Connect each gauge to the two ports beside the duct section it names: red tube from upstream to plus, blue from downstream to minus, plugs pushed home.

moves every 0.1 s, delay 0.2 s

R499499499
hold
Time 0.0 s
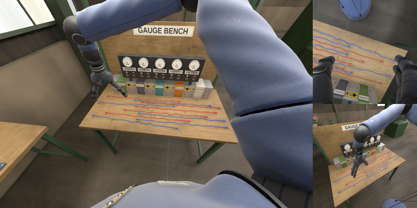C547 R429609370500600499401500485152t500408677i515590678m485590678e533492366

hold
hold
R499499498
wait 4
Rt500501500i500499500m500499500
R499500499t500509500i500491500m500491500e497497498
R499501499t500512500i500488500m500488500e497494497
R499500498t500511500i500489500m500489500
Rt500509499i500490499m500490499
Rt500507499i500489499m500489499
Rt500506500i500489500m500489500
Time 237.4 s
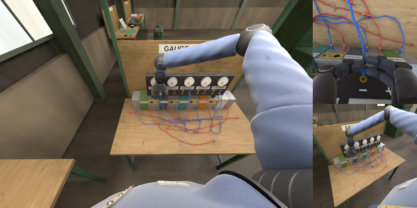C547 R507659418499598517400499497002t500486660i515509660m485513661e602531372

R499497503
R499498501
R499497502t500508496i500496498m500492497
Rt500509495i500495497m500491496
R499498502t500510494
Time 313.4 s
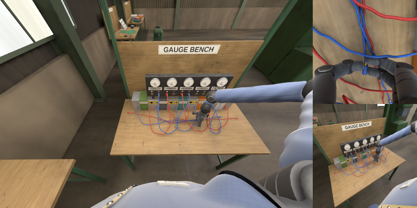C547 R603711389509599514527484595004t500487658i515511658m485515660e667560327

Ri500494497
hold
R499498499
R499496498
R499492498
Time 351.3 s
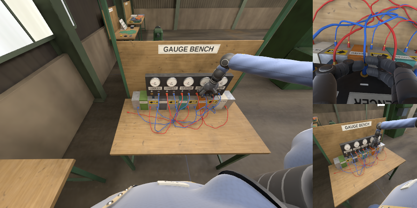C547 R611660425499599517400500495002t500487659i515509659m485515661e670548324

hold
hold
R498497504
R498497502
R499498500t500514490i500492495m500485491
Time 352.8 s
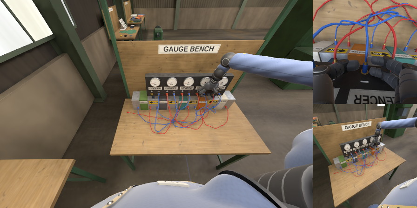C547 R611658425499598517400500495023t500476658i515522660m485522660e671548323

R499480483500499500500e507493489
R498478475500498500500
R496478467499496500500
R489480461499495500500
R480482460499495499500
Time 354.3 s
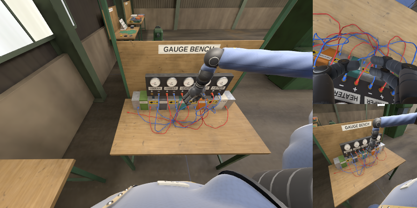C547 R563640386496599514407502464022t500477658i515522660m485522660e665540330

R434499498499487500500e451491541
R433500498499487500500e450497539
R433500498499487499500e445498538
R432500498499487499500e444499535
R432502498500487500500e442501531
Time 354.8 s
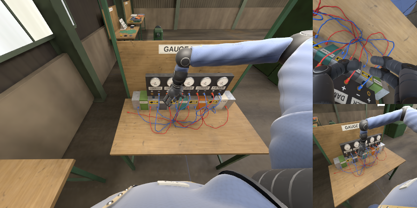C547 R524641385495599511420503440022t500477658i515522660m485522660e630532359

R433504499500487500500e441502528
R437507501500487499500e440488523
R440512503500487499500e441489519
R442517505500488499500e444504517
R443521507500488500500e447515515
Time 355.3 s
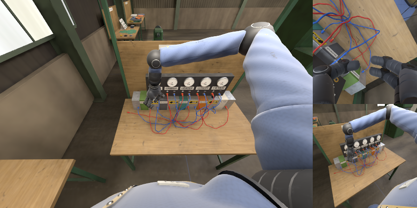C547 R492644385495600509435503424022t500477658i515522660m485522660e603529372

R444525508500487500500e446517512
R444526508501487499500
R444525508501487499500
R444525508501487500500
R448526509501488500500
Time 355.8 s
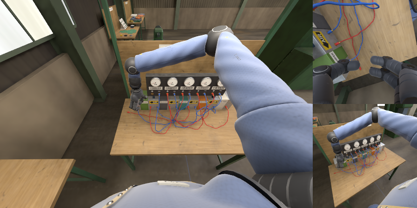C547 R462657389496600506455504411022t500477658i515522660m485522660e570534379

R453528510501490500500e450518499
R461530513502492500500
R469532515502494500500e466530497
R478536517501495500500e476538496
R484536519501497500500e479532495
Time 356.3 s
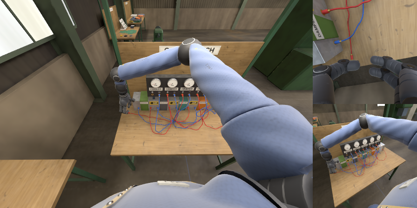C547 R437675395496600506474504404022t500477658i515522660m485522660e542545379

R487535519501498500500e478525494
R487536517501498500500e478526493
R491533518e480526494
R495530519502499501500e484522495
R501527519
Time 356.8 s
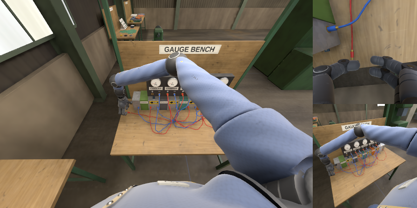C547 R428693405496600505479504402022t500477658i515522660m485522660e528560376

R505523519
R507521515
R506515513
R504510508
R501505504500500500500
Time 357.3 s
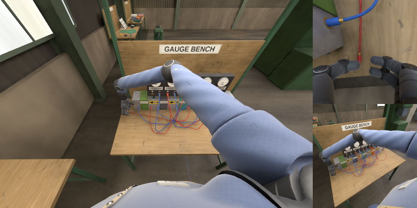C547 R429707415495600506480505402022t500477658i515522660m485522660e523570374

R500501501
hold
hold
hold
R501501500
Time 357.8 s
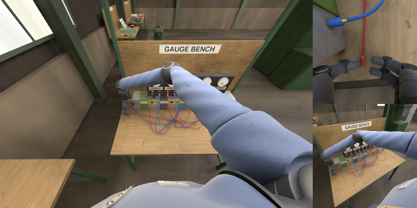C547 R430709417495600506480505402022t500477658i515522660m485522660e522571374

R502505501501501499500
R503509502501502499500
R503512503
R503513502500501500500
R501512499t500503500i500496500m500497500
R500508499t500502499i500498499m500498499
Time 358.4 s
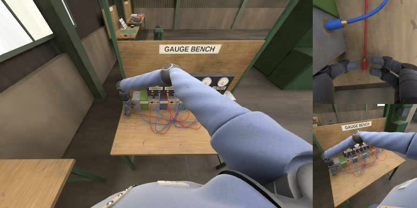C547 R432714419496600506478505403022t500477658i515522660m485522660e522575373

R499505499t500502500i500497500m500497500
Rt500502499i500498499m500498499
Rt500506498i500495499m500495498
R500500499t500507497m500494498
Rt500508496i500494498m500493497
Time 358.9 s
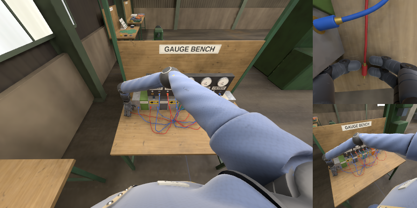C547 R432717419496600506478505403017t500479658i515518659m485519660e521577372

Rt500507497i500494498m500493498
Rt500505498
Rt500506498i500495499
R500496498t500507497i500494498m500493498
R500492497t500508497
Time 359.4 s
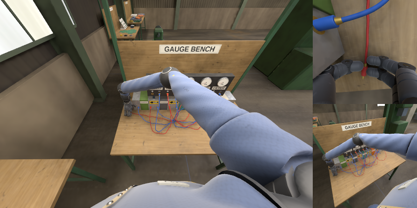C547 R432717419496600506478505403005t500485656i515513658m485514658e521577372

R499487497t500508496i500494498m500492497
R499484497t500506497i500496499m500494498
R499483497t500503499i500499500m500496499
R499486496i500498500m500495499
R499491497
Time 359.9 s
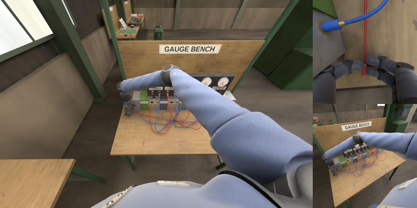C547 R432713418496600507478506403004t500486657i515511659m485514659e523574373

Rt500504498
hold
hold
R500499499
hold
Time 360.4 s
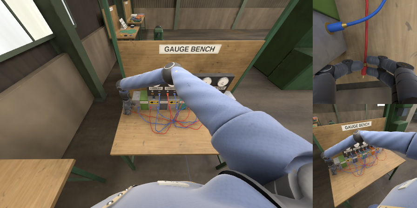C547 R432709417496600506478505403005t500485658i515512660m485514660e524572374

R500499499
R501499499
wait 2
R499499499
hold
R499498498
R499497496
R499496491
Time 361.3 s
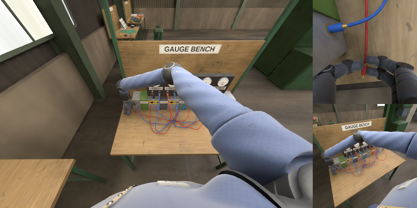C547 R432710417496600506478505403005t500485658i515512660m485514660e524572374

R499494484500501500500
R500490476500502500500e505494503
R501486469500502500500
R504481465500504500500t500505498i500497498m500494498
R509477463499507501500m500495498
